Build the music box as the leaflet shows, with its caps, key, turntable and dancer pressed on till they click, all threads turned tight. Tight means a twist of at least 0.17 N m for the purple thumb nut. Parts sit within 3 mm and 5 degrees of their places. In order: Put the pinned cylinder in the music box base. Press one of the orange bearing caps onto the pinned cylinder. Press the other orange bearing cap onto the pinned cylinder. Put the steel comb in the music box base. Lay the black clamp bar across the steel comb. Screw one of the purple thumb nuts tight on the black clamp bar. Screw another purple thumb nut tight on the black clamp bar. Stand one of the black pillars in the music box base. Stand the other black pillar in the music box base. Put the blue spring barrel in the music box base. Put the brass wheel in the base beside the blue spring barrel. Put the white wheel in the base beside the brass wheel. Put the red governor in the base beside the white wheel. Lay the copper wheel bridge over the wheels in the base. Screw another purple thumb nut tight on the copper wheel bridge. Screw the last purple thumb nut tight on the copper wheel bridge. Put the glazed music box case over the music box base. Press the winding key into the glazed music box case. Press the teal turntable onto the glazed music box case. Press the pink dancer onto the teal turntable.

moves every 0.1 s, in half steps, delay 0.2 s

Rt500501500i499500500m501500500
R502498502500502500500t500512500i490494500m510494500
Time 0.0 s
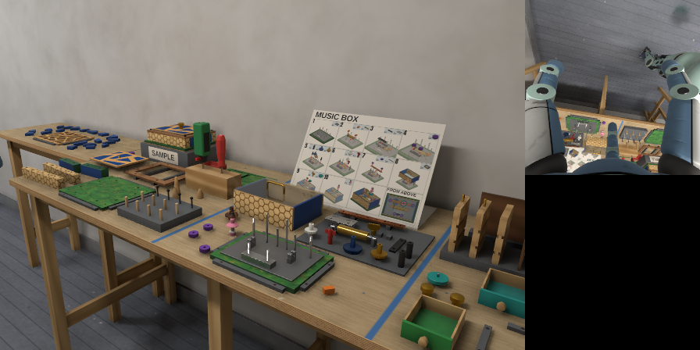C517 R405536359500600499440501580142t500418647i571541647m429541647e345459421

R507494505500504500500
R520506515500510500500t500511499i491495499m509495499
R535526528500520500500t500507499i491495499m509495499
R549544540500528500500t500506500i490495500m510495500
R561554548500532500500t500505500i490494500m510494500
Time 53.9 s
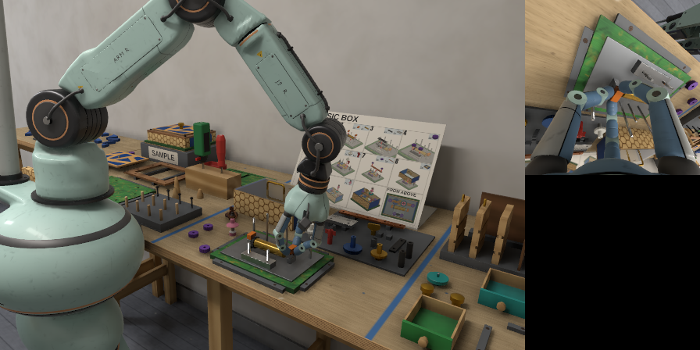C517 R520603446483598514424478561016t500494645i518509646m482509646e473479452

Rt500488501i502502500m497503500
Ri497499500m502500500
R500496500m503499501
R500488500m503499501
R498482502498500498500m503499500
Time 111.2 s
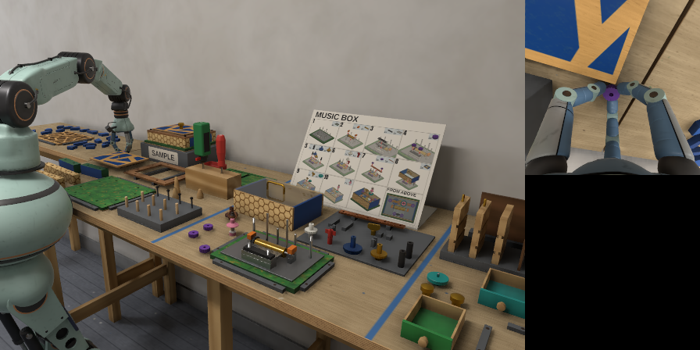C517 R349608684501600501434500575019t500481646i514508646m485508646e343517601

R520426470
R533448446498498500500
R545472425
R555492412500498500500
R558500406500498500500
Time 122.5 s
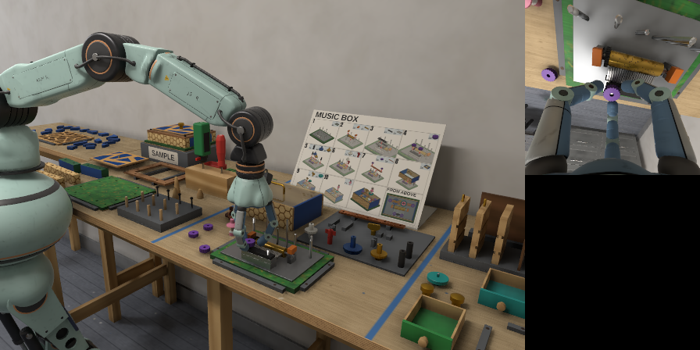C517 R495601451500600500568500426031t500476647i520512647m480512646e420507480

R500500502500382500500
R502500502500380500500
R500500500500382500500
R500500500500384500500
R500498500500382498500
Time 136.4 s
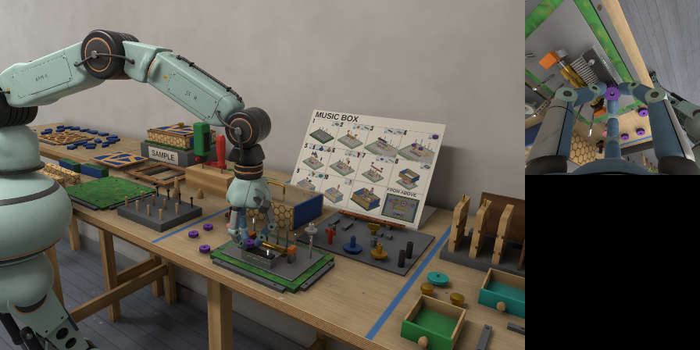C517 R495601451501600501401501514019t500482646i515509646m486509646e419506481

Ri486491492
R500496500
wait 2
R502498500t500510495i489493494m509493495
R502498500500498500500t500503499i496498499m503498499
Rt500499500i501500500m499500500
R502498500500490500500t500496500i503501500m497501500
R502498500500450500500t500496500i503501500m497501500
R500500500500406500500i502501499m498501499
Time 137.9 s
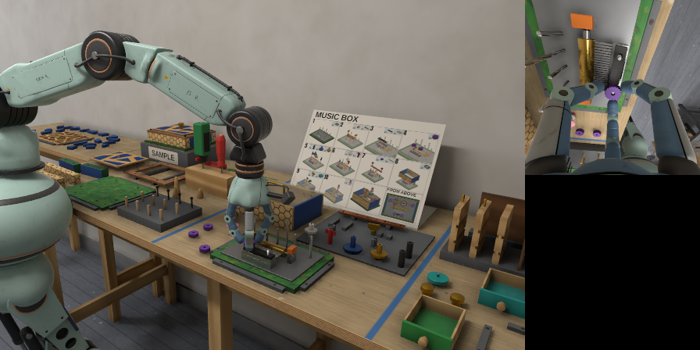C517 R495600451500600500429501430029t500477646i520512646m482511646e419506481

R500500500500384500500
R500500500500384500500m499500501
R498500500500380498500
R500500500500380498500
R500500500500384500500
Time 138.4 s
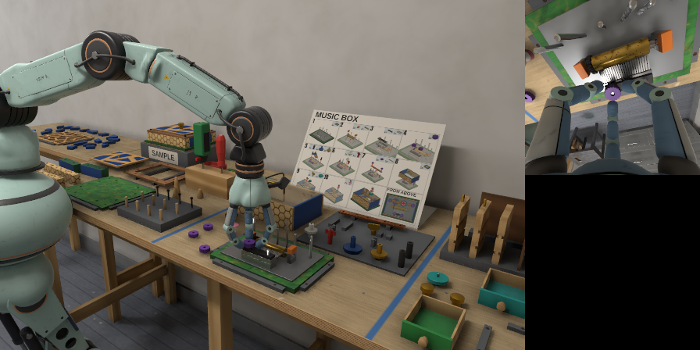C517 R495600451500600500519500402031t500476646i520512647m480512646e419506481

R500500500500382500500
R500500500500382500500
R500500498500382500500
R500500500500382500500
R500500500500384500500
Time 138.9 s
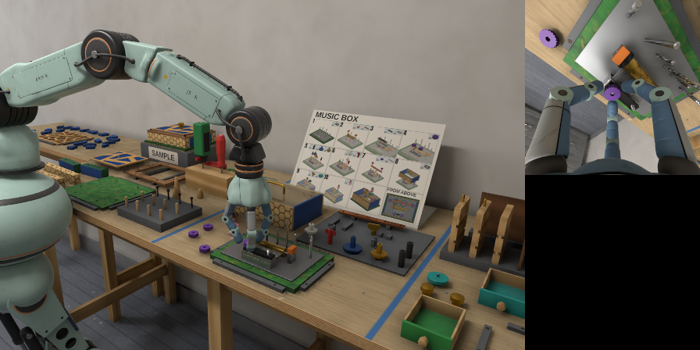C517 R495600451501600500596499472031t500476646i520512647m479512647e419506481

R500500500500382500500
R500500500500380500500
R500500500500382498500
R500500500500384498500
R500500500500380500500
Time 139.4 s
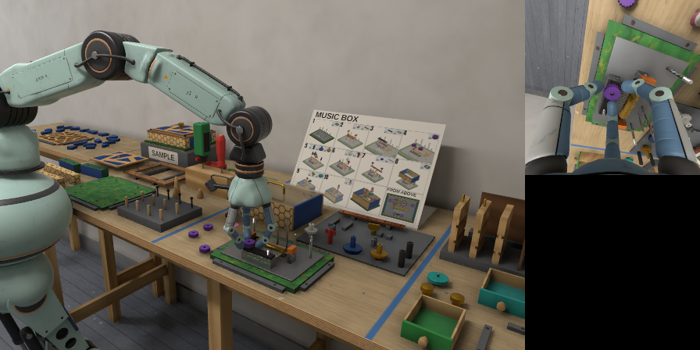C517 R495600451500600500560500580031t500476646i520512647m479512647e419506481

R502500500500382500500
R500500502500380500500
R500500500500382500500
R500502500500390498500
R500502500500430498500
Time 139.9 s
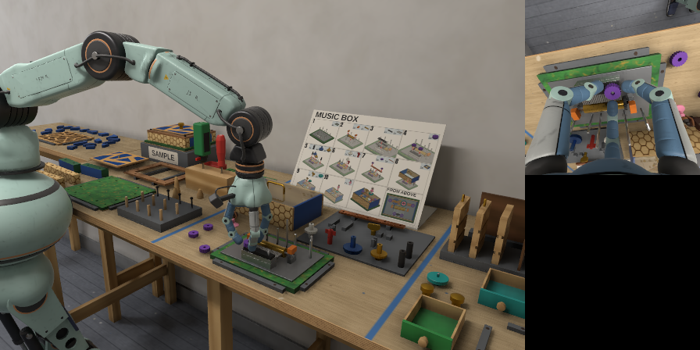C517 R495600451500600500466500594031t500476646i520512647m479512647e419506481

R500500500500476500500
hold
R500500500500500500500
hold
hold
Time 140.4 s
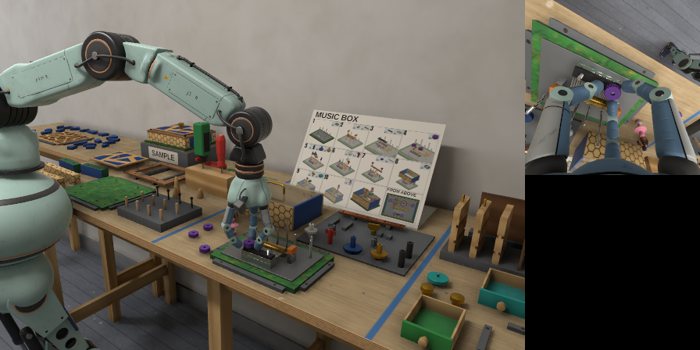C517 R495601451500600500423500564031t500476646i520512647m479512647e420507481

hold
hold
R500502500
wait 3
Rt500504500i496497500m505497500
R500500500500502500500
Rt500504500i496497500m505497500
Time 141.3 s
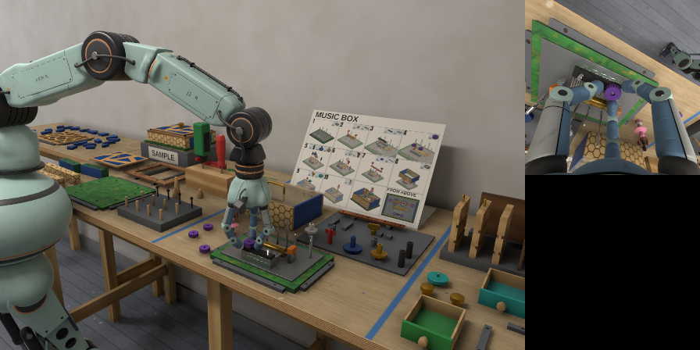C517 R495601451501600500423500564031t500476646i520512647m479512647e420507481

R500500500500502500500t500504501i495497500m505497500
R500500500500502500500t500504501i499500500m503498500
R500502500500510500500t500504498i494497497m507496497
R500502500500548500500t500512493i483490490m517490489
R500502500500586500500t500520488i473485482m527484481
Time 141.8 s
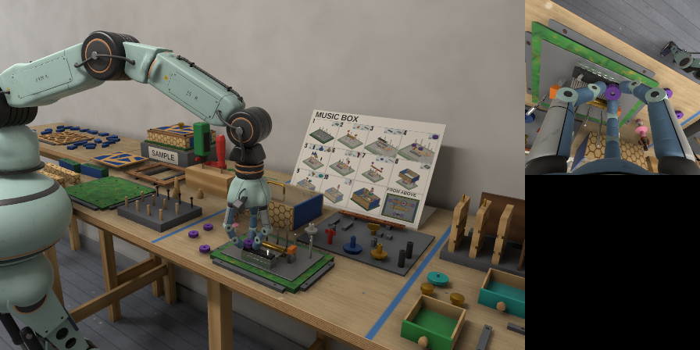C517 R495601451501600500424500565022t500481648i517510648m484509648e419506481

R500500500500604502500t500522488i471485480m528483479
R500498500500608502500t500521488m527484480
R500498500500608500500
R500498500500610500500
R500498500500608500500
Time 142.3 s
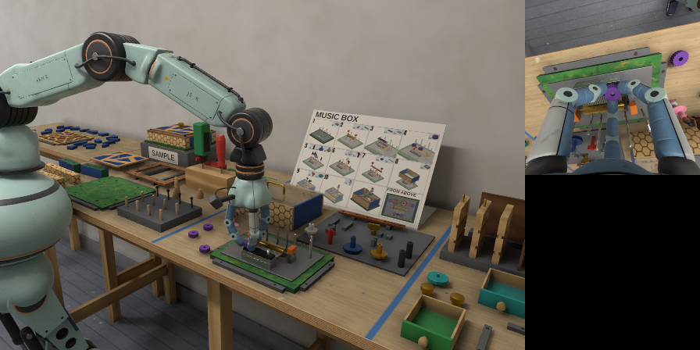C517 R495601451500600500487500599018t500483646i516507646m486508646e420507481

R500498502500610502500
R500498502500608502500
R500498502500608500500
R500498502500610500500
R500498502500610500500i471487480
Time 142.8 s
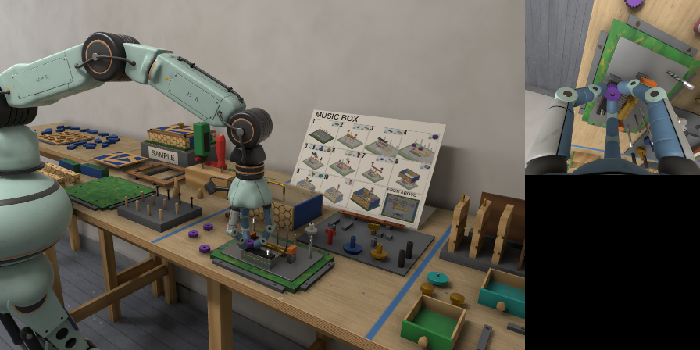C517 R495601451500600500583500555018t500483646i516507646m486508646e420507481

R500498502500608500500
R500498502500608500500
R500498502500608500500
R502498502500610500500
R502498502500610500500
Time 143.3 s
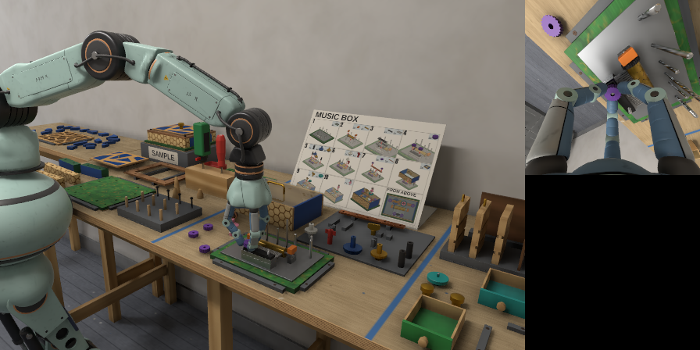C517 R495601451501600500594499467018t500483646i516508646m486508646e419506481

R502498502500610500500i470488480
R502498502500608500500
R502498502500608500500i469490480m526482480
R502498500500610500500
R502498500500602500500i468492481m524478480
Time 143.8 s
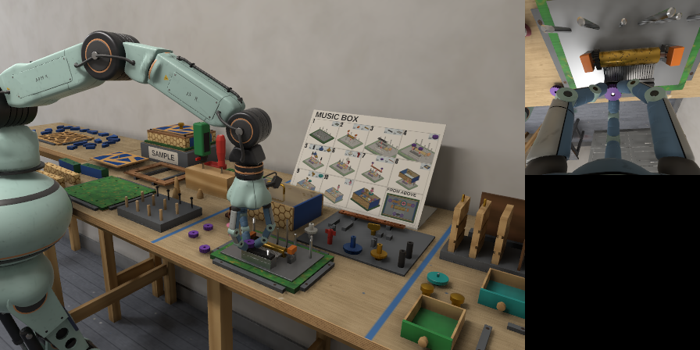C517 R495601451500600500523500403018t500483645i517506646m487510646e420506481

R500498500500566500500i468494481m522475480
Ri469498483m520471480
Ri470500483m519469480
Ri469501483m518468479
R498498502500506500500t501519489i469502483m518467479
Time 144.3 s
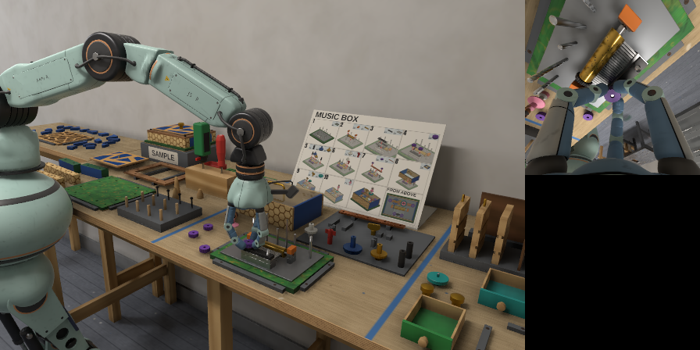C517 R495601451500600500455500411017t500484645i515501645m491516646e420507481

R498498502500538500500t501519489i469503483m517466479
R498496502500564500500
R498496502500550500500t501520489i469504484m517464478
Rt501520489i469505484m516463478
Rt501520489i469507484
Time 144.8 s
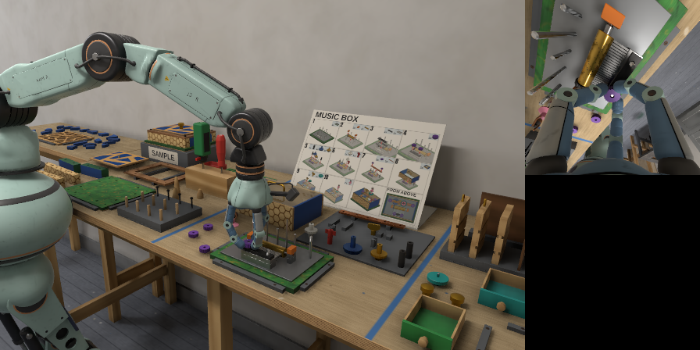C517 R495601451500600500434500424017t500484645i515502645m490516646e420507481

hold
Rt501516492i479500489m515471484
Rt500508497i503490501m506493497
Rt500499500i520492509m503511501
Rt500493501i521498509m495523506
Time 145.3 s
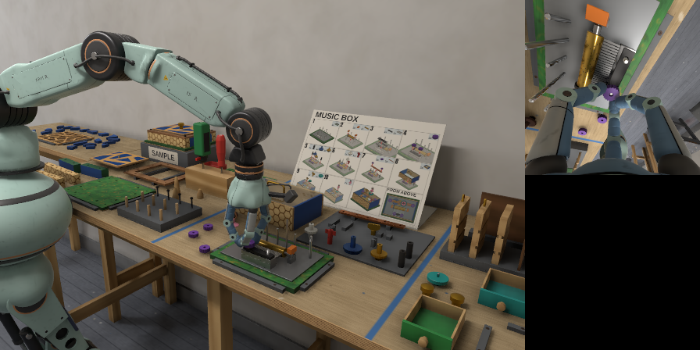C517 R495601451500600501428501430016t500483645i493513636m485504646e419506481

Rt500491501i519501506m494522505
Rt500493501i521507506m490519504
Rt500495502i523510507m491511502
Ri525513508m493501500
R498506498t500498501i525514509m498497500
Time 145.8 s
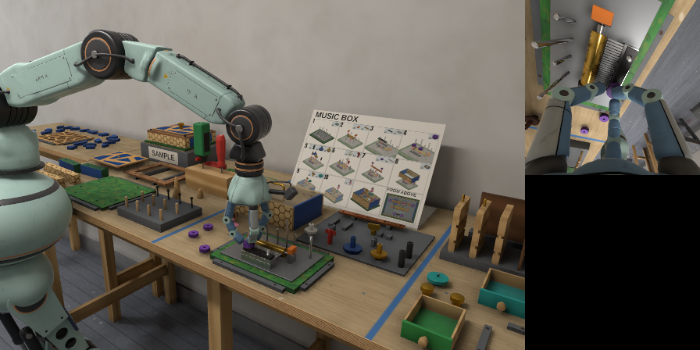C517 R495600451501600500428501431018t500479645i507503640m484515646e419506481

R498494498i525514508m500495500
R498478498t500499500i523514508
R491466507500494500500i499501501
R479464522500488500500i489495498
R458478547500476500500i486493497
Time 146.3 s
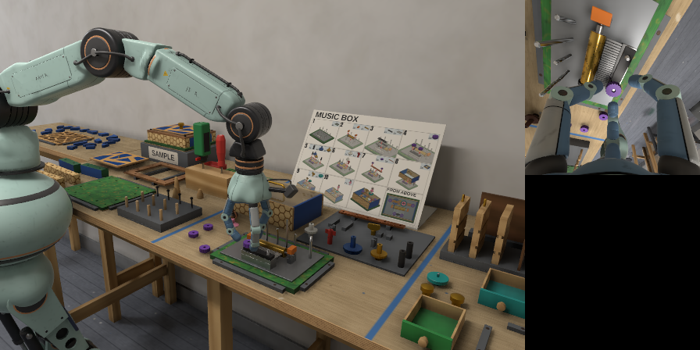C517 R495598451501600500428500430044t500476647i535518649m478513647e419504481

R438490565500466500500
R426494578500460500500
R424496579500458500500
R422496579502456502500
R422496581502456502500
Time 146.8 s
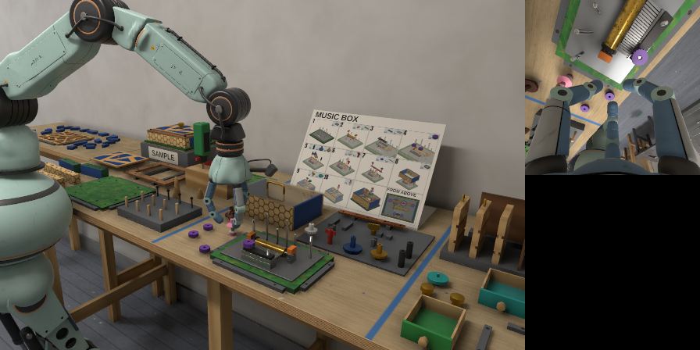C517 R482592464501600500447501415035t500475647i523513647m478513647e411485489

R424496579500458502500
R422496579500458502500
R422496581502458502500
R424496579502458502500
R424496579502456500500
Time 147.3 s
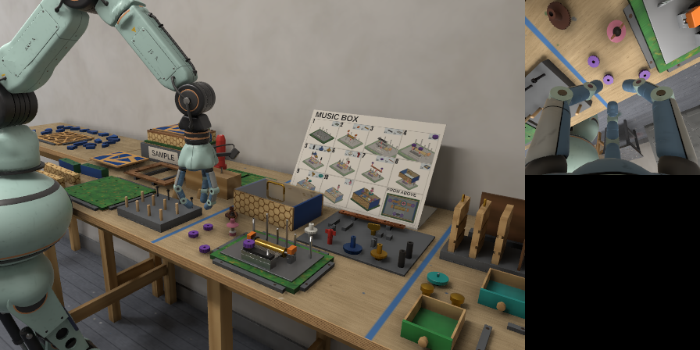C517 R461591486501600500485500401034t500475647i522512647m478513647e400469502

R422496581500456500500
R422496581500458502500
R424496579502458502500
R424496579502458502500
R424496577500458502500
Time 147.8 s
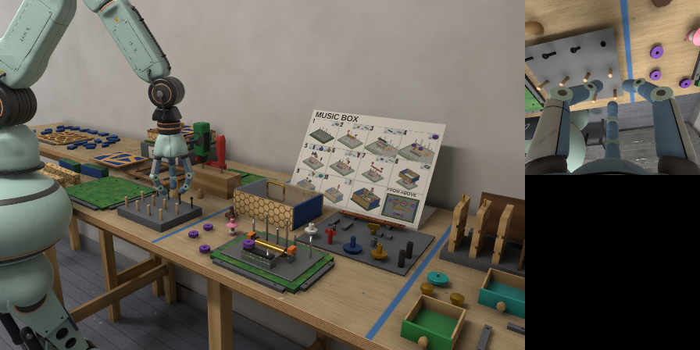C517 R440590508501600500525499403034t500475647i522512647m478513647e387458513

R426498576500458500500
R431498572502462500500
R447498554502470502500
R463500538502478502500
R481508522502488500500
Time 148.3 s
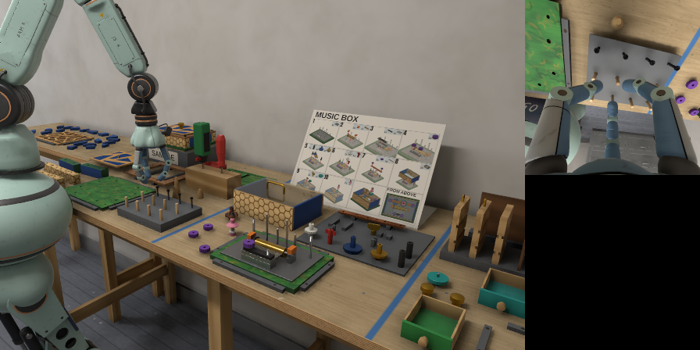C517 R420589529502600500560499420034t500475647i522512647m478513647e375452522

R491512511
R497508506
R500502502500500502500
hold
hold
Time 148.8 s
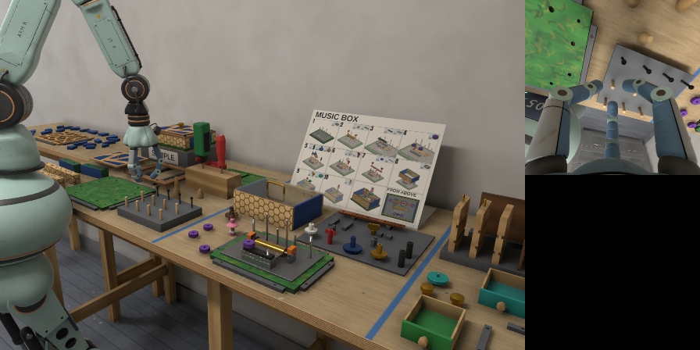C517 R414591535501600500569500427034t500475647i522512647m478513647e373452525

hold
B500499500
B499497500
B499494500
B498491500
B498488500
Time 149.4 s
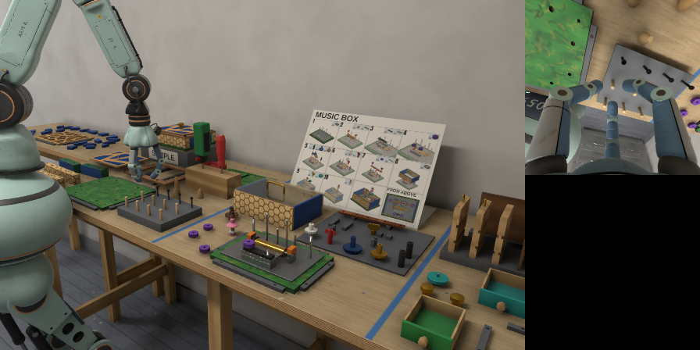C517 R415591535500600500569500427034t500475647i522512647m478513647e374452525

B497486500
B497484500
B497482500
B496480500
B495478500
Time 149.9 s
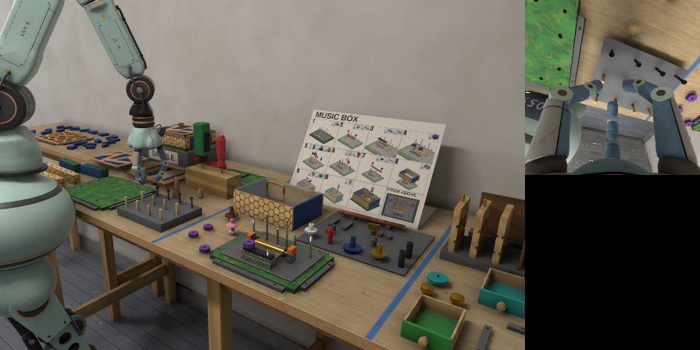C517 R419591529500600500569500427034t500475647i522512647m478513647e378452520

B495475499
B495473499
B495471500
B494469500
B494467500
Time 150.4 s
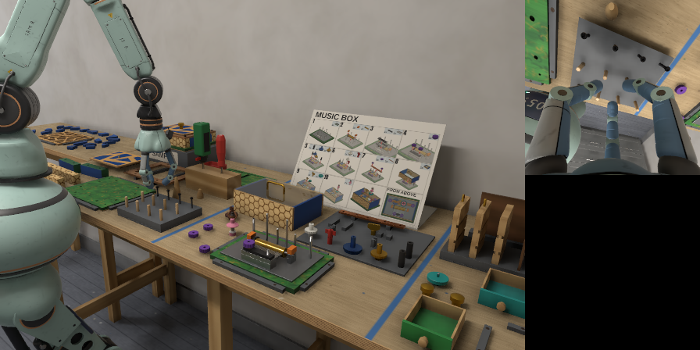C517 R428591520500600500569500427034t500475647i522512647m478513647e387452510

B493467500
B493465500
B493464500
B493462499
B493462499
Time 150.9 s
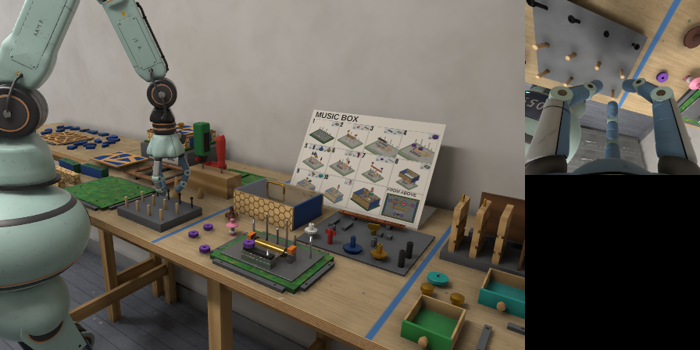C517 R440591506500600500569500427034t500475647i522512647m478513647e399452497

B492461500
B492461500
B492460500
B492459500
B492459500
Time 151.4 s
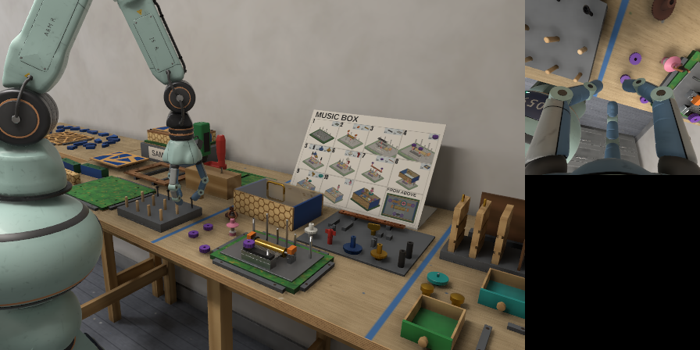C517 R454591490500600500569500427034t500475647i522512647m478513647e413452481

B493460499
B493460499
B492460500
B492460500
B492461500
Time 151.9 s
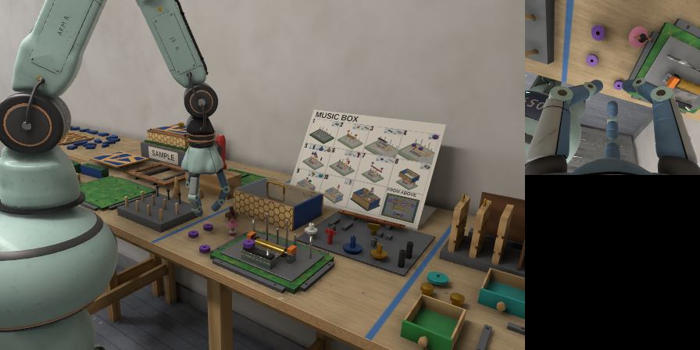C517 R469591474500600500568500427034t500475647i522512647m478513647e428452464

B493462500
B493464500
B493465499
B493465499
B494466500
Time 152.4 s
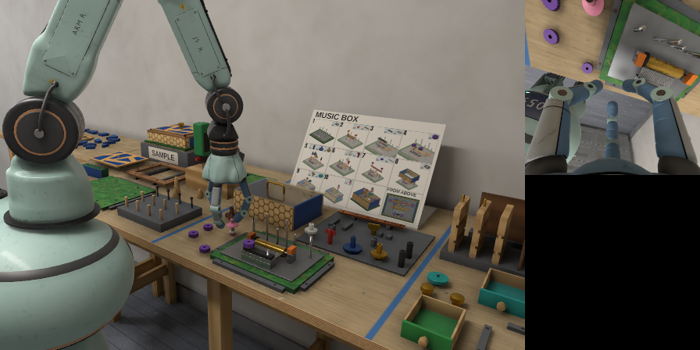C517 R483591458500600500568500427034t500475647i522512647m478513647e442452448

B494468500
B494470500
B494472500
B495474500
B495475500
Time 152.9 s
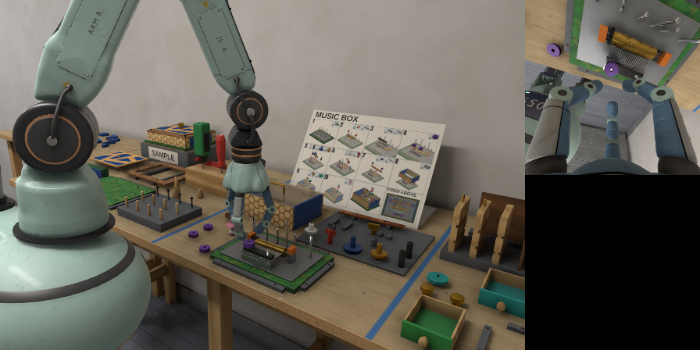C517 R495591444500600500568500427034t500475647i522512647m478513647e454452435

B496477500
B496480500
B497483499
B497484499
B497487500
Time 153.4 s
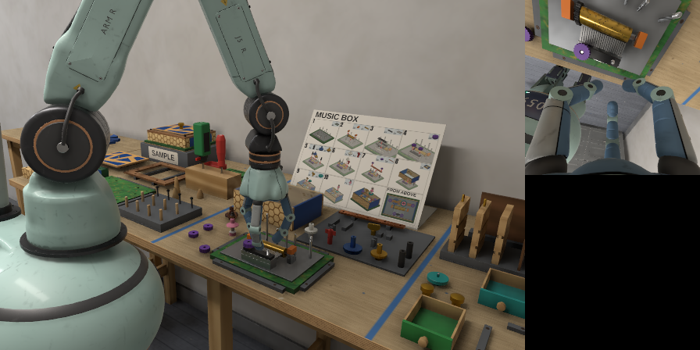C517 R504591434500600500568500427034t500475647i522512647m478513647e462452425

B498489500
B498492500
B499494500
hold
B500498500
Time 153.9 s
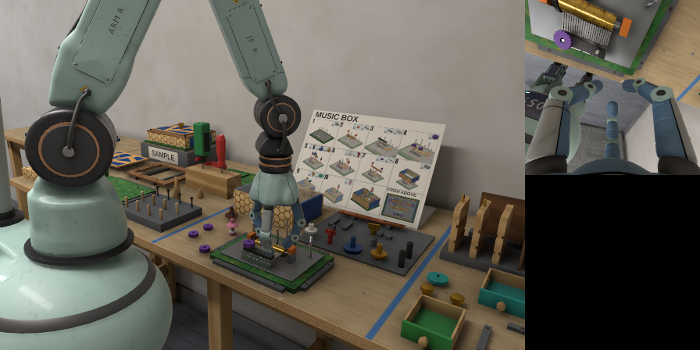C517 R508591429500600500568500427034t500475647i522512647m478513647e467452420

B499497500
B499492500
B499487500
B499483500
B498479500
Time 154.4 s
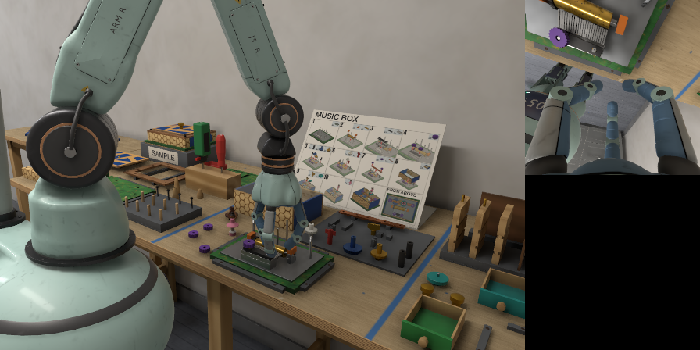C517 R509591428501600500568500427034t500475647i522512647m478513647e469452418

B498475500
B498472500
B497469499
B497467499
B497465500
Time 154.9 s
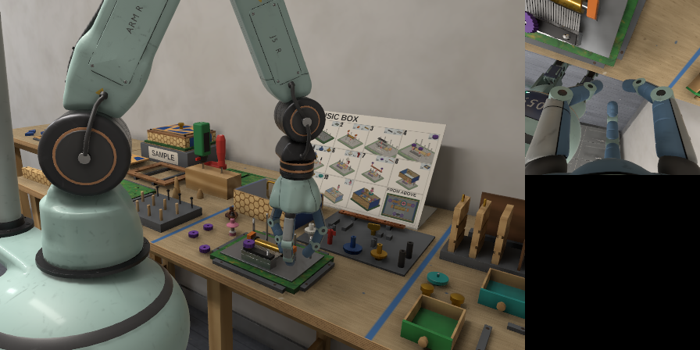C517 R518591419500600500568500427034t500475647i522512647m478513647e477452410

B497464500
B497462500
B497462500
B497463500
B497464499
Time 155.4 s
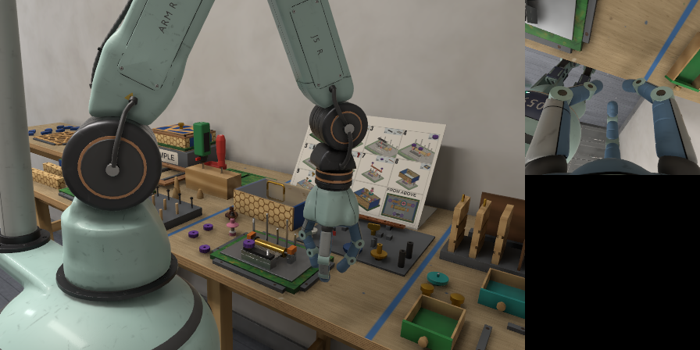C517 R533591406500600500568500427034t500475647i522512647m478513647e492452397

B497465499
B497466500
B497468500
B497471500
B498474500
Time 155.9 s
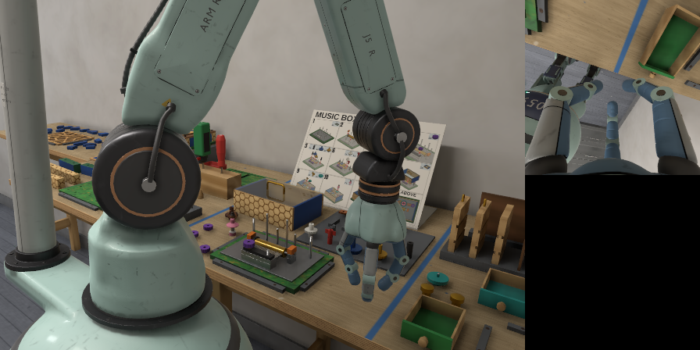C517 R547591393500600500568500427034t500475647i522512647m478513647e506452384

B498478500
B498482499
B499487499
B500491500
B500495500
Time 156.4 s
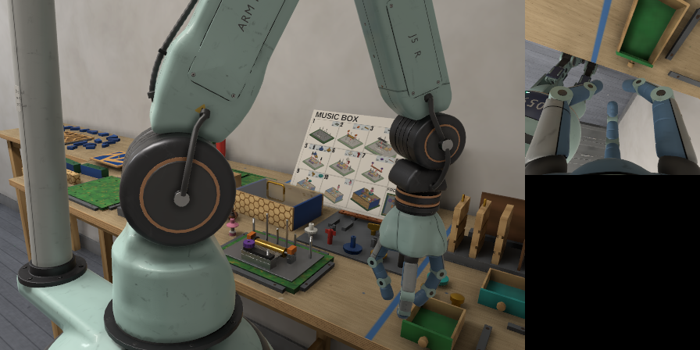C517 R557591384500600500568500427034t500475647i522512647m478513647e516452374

hold
hold
hold
R495492505500494500500
R489488511500482500500
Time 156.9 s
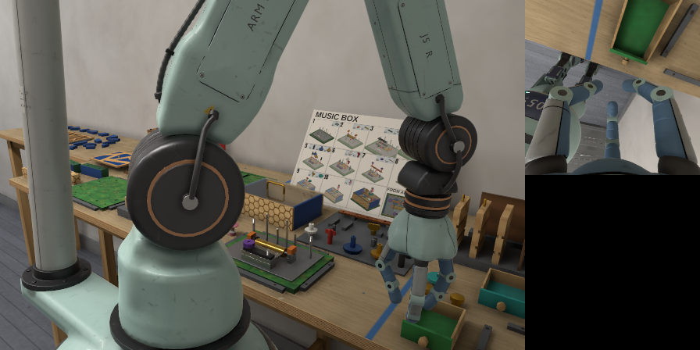C517 R559591382500600500568500427034t500475647i522512647m478513647e518452373

R473492525500460500500
R457498537500438500500
R450502544500426500500
R448504548500422500500
R446504548500422500500
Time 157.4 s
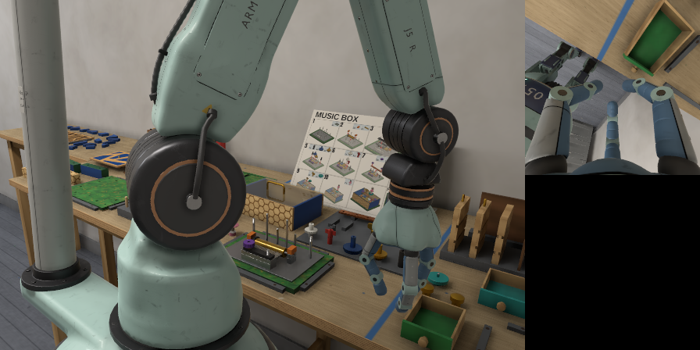C517 R553589387501600500586500448034t500475647i522512647m478513647e513450374

R446504550502420502500
R446504550502420502500
R446504550500420502500
R446504548500420500500
R448504550502420500500
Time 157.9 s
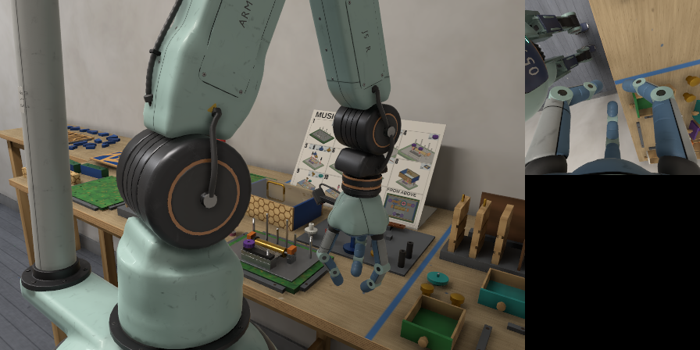C517 R539590400501600500598499520034t500475647i522512647m478513647e507449380

R448504550502420502500
R446504548500420502500
R446504548500422500500
R446504550502420500500
R448504548500422502500
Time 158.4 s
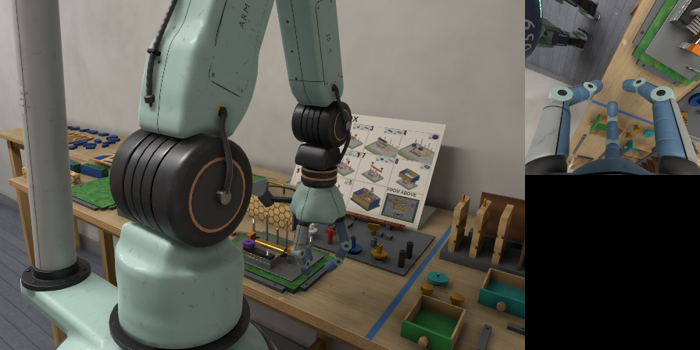C517 R524592413501600500558500582034t500475647i522512647m478513647e502450386

R448504548500422502500
R448504548500422502500
R448504550500420502500
R448504550500420502500
R446504548502420502500
